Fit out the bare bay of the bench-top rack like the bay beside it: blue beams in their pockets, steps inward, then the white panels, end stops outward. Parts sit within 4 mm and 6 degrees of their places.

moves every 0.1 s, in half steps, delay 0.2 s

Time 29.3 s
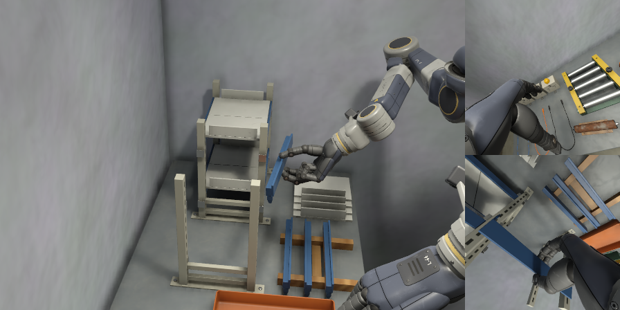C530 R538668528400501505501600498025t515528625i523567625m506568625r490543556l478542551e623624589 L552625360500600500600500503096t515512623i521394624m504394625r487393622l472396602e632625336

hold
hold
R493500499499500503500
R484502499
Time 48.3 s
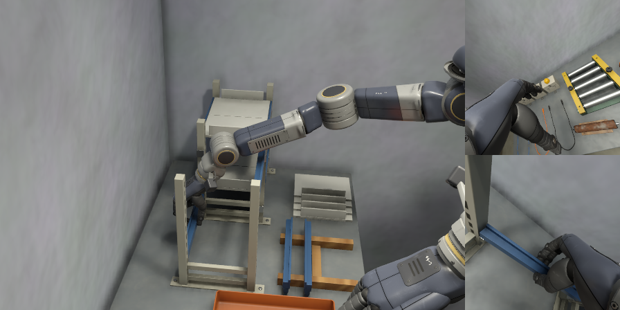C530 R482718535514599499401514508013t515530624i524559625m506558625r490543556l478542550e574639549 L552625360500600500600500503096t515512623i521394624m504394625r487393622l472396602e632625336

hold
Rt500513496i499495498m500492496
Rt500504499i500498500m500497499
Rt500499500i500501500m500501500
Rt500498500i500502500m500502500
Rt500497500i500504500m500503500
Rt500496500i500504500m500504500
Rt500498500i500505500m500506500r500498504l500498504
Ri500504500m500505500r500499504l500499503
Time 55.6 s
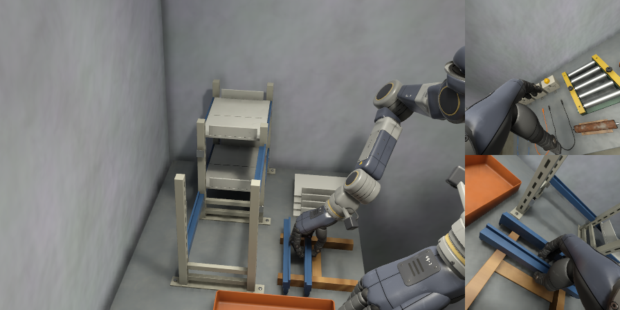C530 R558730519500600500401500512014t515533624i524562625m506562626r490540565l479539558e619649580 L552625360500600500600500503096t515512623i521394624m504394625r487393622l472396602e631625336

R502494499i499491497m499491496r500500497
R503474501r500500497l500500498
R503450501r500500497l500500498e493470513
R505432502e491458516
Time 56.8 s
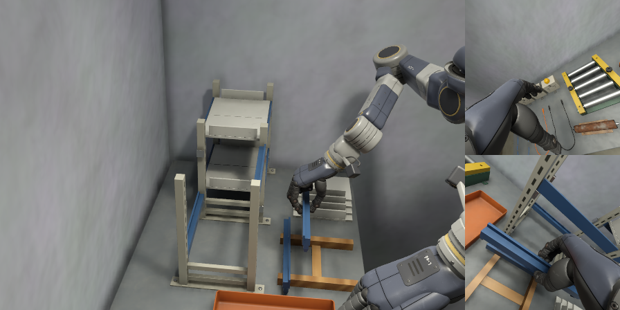C530 R553690521500600501400500509013t515533624i524561625m506561625r490542557l478541552e616621587 L552625360500600500600500503096t515512623i521394624m504394625r487393622l472396602e631625336

R473398510e507424496
R474398511500496500500e512430496
R471398513500496500500e508450494
R463404511498494501500e498486496
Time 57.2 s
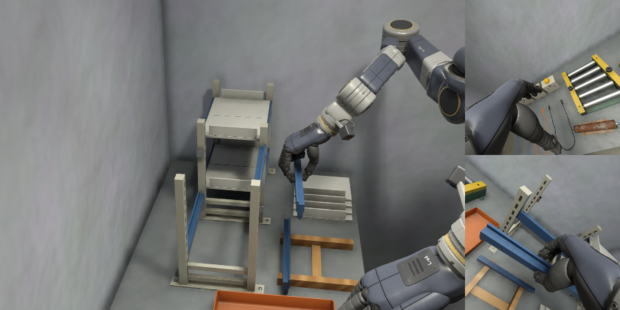C530 R546667523500600500400500505013t515533624i524561625m506561625r490543556l478542551e618605587 L552625360500600500600500503096t515512623i521394624m504394625r487393622l472396602e631625336

R452412512e482502496
R434430517500496500500e460520492
R419450518500496500500
R407472517500496500500
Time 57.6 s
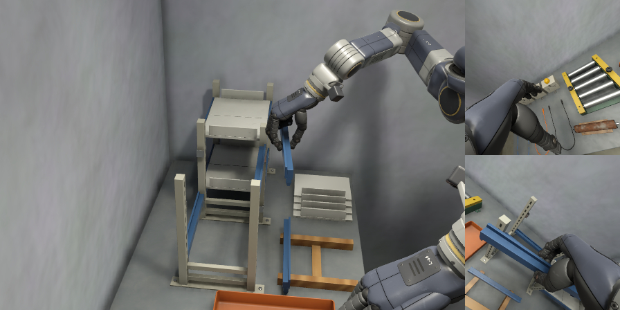C530 R535649526499600500400499502013t515533624i524561625m506561625r490543556l478542551e614604585 L552625360500600500600500503096t515512623i521394624m504394625r487393622l472396602e631625336

R401488518
R401500518501498502500e439506471
R405510517e440512468
R419528514e448520471
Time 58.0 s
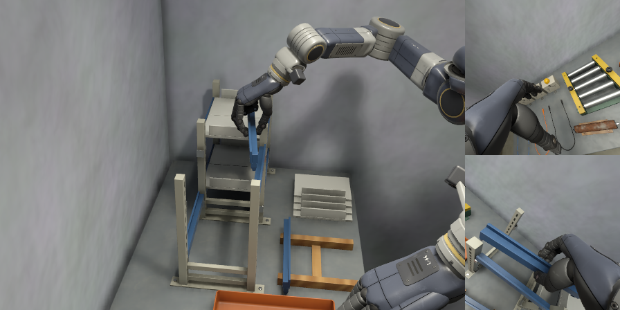C530 R514645530500600500400500499013t515533624i524561625m506561625r490543556l478542551e601606580 L552625360500600500600500503096t515512623i521394624m504394625r487393622l472396602e631625336

R433548511499498503500e457530475
R448570509e467542481
R461586507e476546485
R474582507
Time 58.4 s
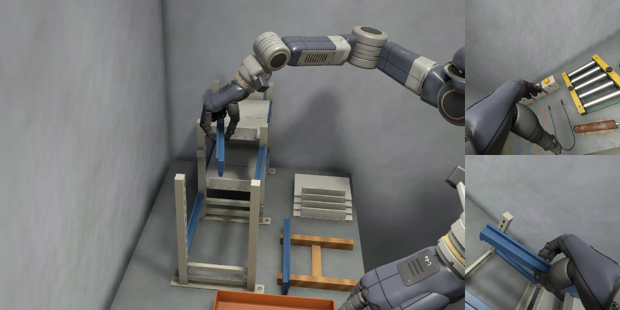C530 R498655532500600499400500498013t515533624i524561625m506561625r490543556l478542551e591612575 L552625360500600500600500503096t515512623i521394624m504394625r487393622l472396602e631625336

R484562504501500502500
R494532501
R500510500
hold
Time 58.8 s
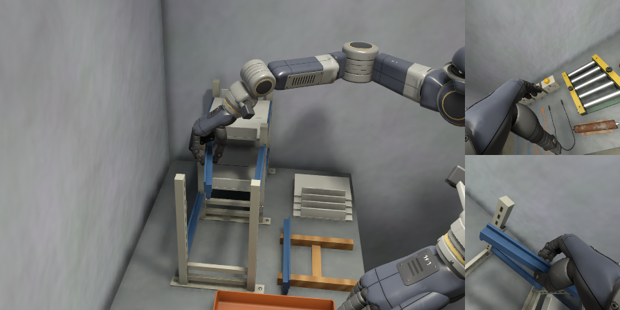C530 R493669533500600500400500498013t515533624i524561625m506561625r490543556l478542551e589619573 L552625360500600500600500503096t515512623i521394624m504394625r487393622l472396602e631625336

hold
hold
hold
R496496500501500502500
R489496501500500504500
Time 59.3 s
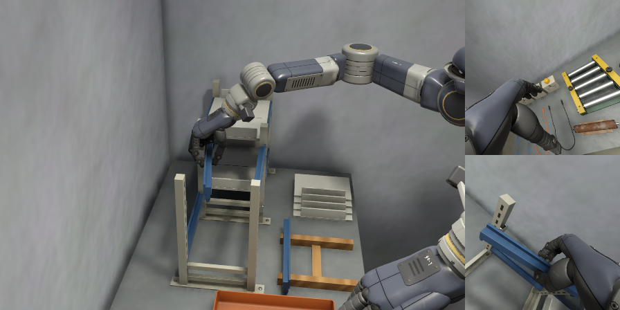C530 R493669533499600500400499498013t515533624i524561625m506561625r490543556l478542551e589620573 L552625360500600500600500503096t515512623i521394624m504394625r487393622l472396602e631625336

R479496502500500504500
R472500506
R474500507501504502500
R480500509500508500500
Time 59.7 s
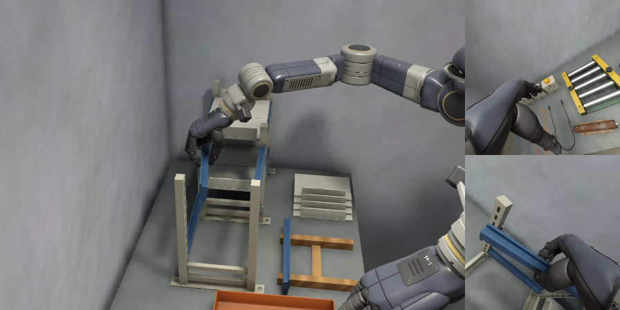C530 R489669533497600500400497498013t515533624i524561625m506561625r490543556l478542551e586620571 L552625360500600500600500503096t515512623i521394624m504394625r487393622l472396602e631625336

R485498506500512500500
R488498504501514502500
R491498500501512502500e489490488
R494498501500512500500
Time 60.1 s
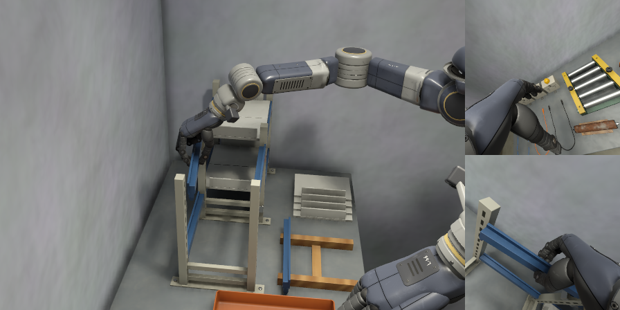C530 R484670535497600500400497505013t515533624i524561625m506561625r490543556l478542551e583620568 L552625360500600500600500503096t515512623i521394624m504394625r487393622l472396602e631625336

hold
Rt501516495i498491497m500491496
hold
R503498501
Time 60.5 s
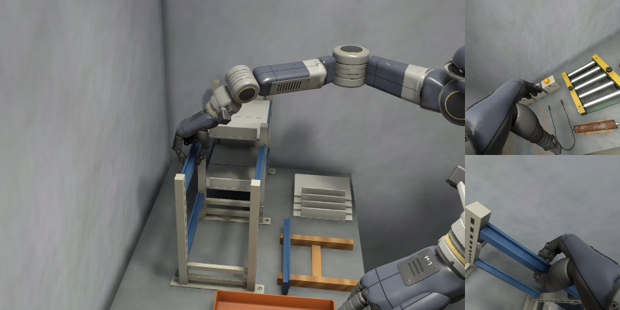C530 R483670535497600501401497511013t515533624i524561625m506561625r490543556l478542551e582619567 L552625360500600500600500503096t515512623i521394624m504394625r487393622l472396602e632625336

hold
R503498501
hold
R504498500
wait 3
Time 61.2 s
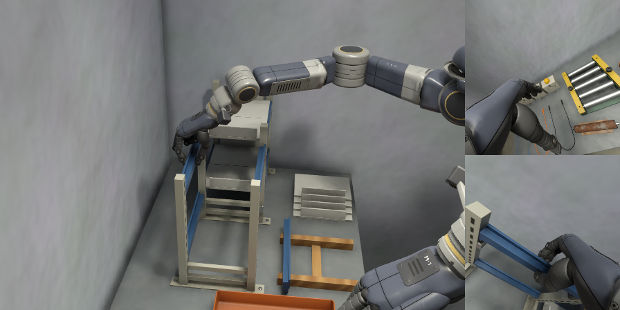C530 R483670535497600501401497511013t515533624i523561625m506561625r490543556l478542551e582619567 L552625360500600500600500503096t515512623i521394624m504394625r487393622l472396602e632625336

R503500501
R501502502499502498500
R501506502
R503508501
R503508501
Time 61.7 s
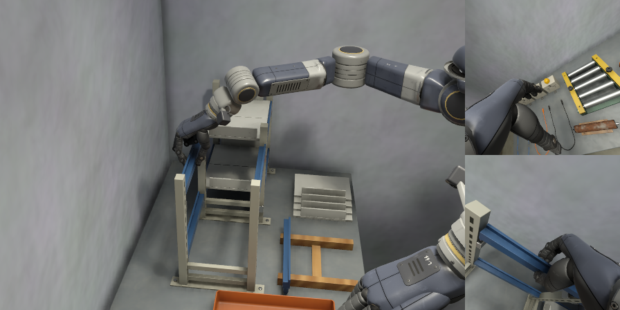C530 R482671535498600500401498512013t515533624i523561625m506561625r490543556l478542551e581619566 L552625360500600500600500503096t515512623i521394624m504394625r487393622l472396602e632625336

R503508501
R503508501
R503508501
R503510501
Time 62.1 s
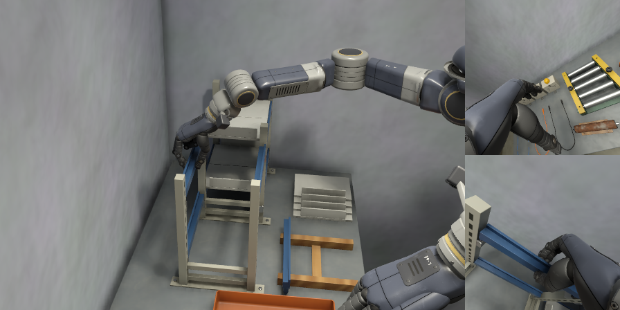C530 R482673535498600500401498512013t515533624i523561625m506561625r490543556l478542551e581621566 L552625360500600500600500503096t515512623i521394624m504394625r487393622l472396602e632625336

R503510501
R503508501
R503504501
R503502501
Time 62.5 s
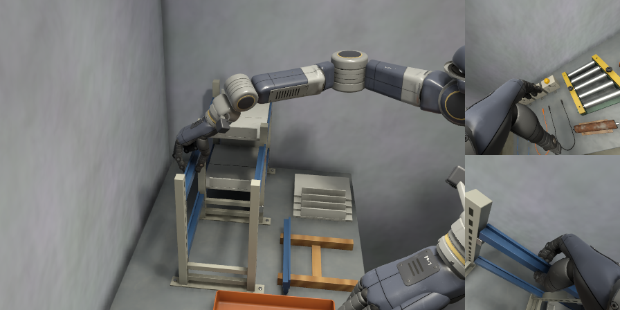C530 R482676535498600500401498512013t515533624i523561625m506561625r490543556l478542551e581622566 L552625360500600500600500503096t515512623i521394624m504394625r487393622l472396602e632625336

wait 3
R503502501t501508498i499496499m500495498
Rt501500500i500500501m500499500
Rt500499500i500502500m500502500
Rt500498500i500503500m500503500
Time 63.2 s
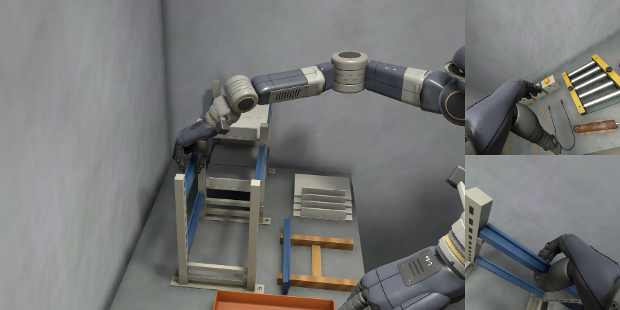C530 R482676535498600500401498512014t515532624i523561625m506561625r490543556l478542551e581622566 L552625360500600500600500503096t515512623i521394624m504394625r487393622l472396602e632625336

R503500501t500497500i500504500m500504500
Rt500497500i500503500
Rt500497500m500503500r500499502l500499501
Rt500498500i500501500r500497503l500500503
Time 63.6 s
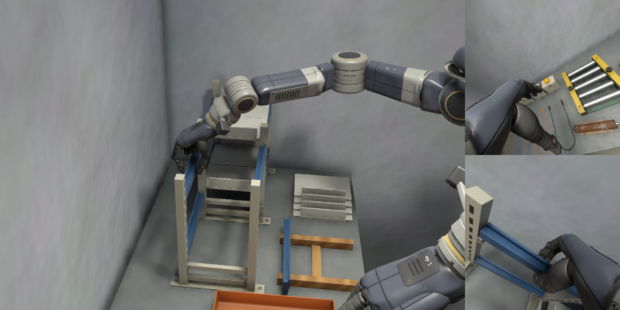C530 R482677535498600500401498512022t515529624i523565626m506565625r490543556l478542551e581623566 L552625360500600500600500503096t515512623i521394624m504394625r487393622l472396602e631625336

Ri500501500r500498506l500499503
Rr500499504l501498506
Rr500500503
Rr500500502l500500503
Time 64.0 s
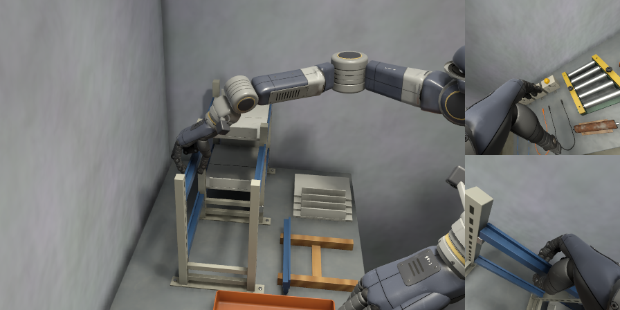C530 R483676535498600500401498512025t515527624i523567625m506567625r490540561l478540555e581623566 L552625360500600500600500503096t515512623i521394624m504394625r487393622l472396602e632625336

Rr500500502l500500502
Rr500500502
Rr500500502
R503484501t500497500i500503500m500502500r500500502
R498460501
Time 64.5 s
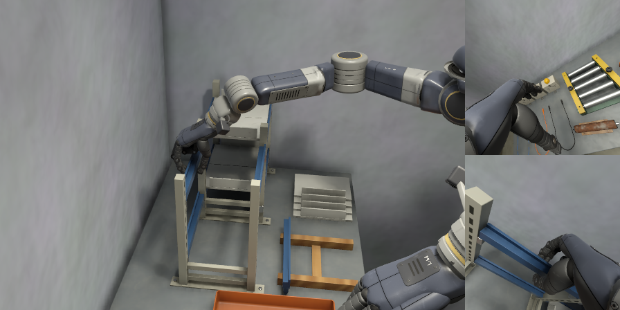C530 R482676535498600500401498512025t515527624i523567625m506567625r490540565l478539559e581623566 L552625360500600500600500503096t515512623i521394624m504394625r487393622l472396602e632625336

R498440501i500502500e493468495
R504434498e495464498
R519442497e506472506
R541460492499500503500e520476521
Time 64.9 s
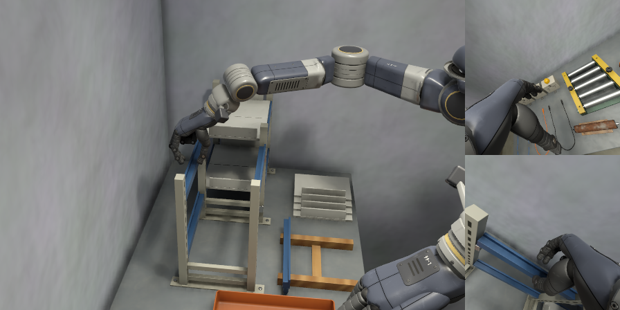C530 R482665535498600500401498512030t514524624i523569625m506569625r490540566l478539559e581617566 L552625360500600500600500503096t515512623i521394624m504394625r487393622l472396602e632625336

R566476488
R591488484
R603492481499498503500
R609498479e558490542
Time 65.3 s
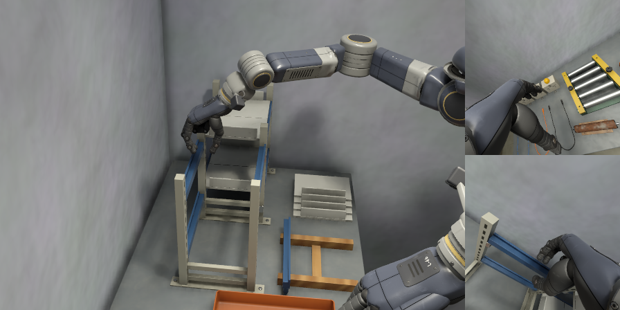C530 R495659532496600500401496512030t514524624i523569625m506569625r490540566l478539559e589613573 L552625360500600500600500503096t515512623i521394624m504394625r487393622l472396602e631625336

R609500476501500502500e554486535
R609500476501500502500e552492529
R608500477e553496528
R608506477499498503500e550500521
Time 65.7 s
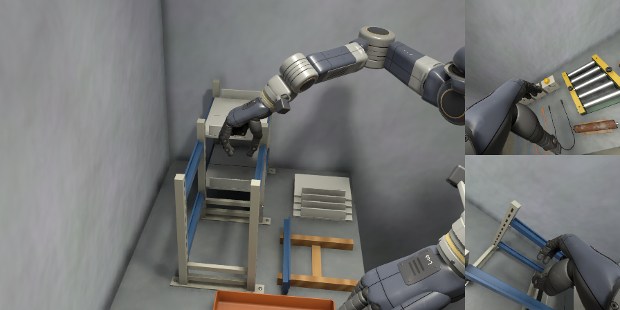C530 R518659527493600501401493512030t514524624i523569625m506569625r490540566l478539559e602611582 L552625360500600500600500503096t515512623i521394624m504394625r487393622l472396602e631625336

R601518478e543508518
R588536483499498503500e536520513
R568558487e525534509
R549580490500500504500e516552505 Le496500500
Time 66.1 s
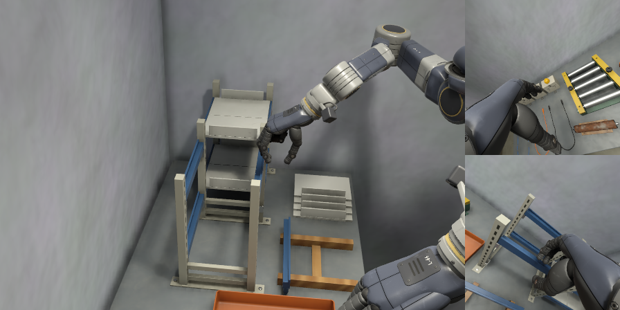C530 R539663522491600501401491511030t514524624i523569625m506569625r490540566l478539559e613613586 L552625360500600500600500503096t515512623i521394624m504394625r487393622l472396602e631625336

R528596494e510566502
R512602496500500504500e507574496
R503606501500500504500e509576491
R500608500500500504500e512578489
